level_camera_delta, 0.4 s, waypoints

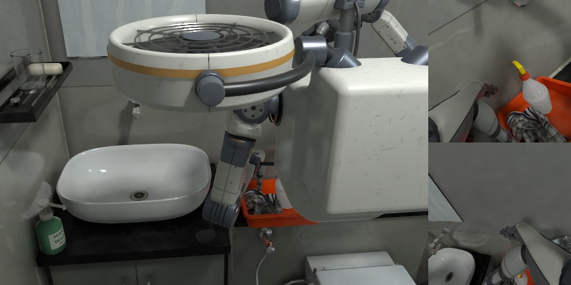R 264 316 1245, -74 66 -9, -7 6 100, 96, tips 15 -12 123, 21 106 124, 4 106 125, -13 107 122, -28 104 102. L 159 755 1230, 15 91 38, -13 39 -91, 96, tips 15 12 123, 21 -106 124, 4 -106 125, -13 -107 122, -28 -104 102. Camera 1544, 0 46 89, 100 0 0

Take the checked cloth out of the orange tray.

R500500500 L514529506495508512500
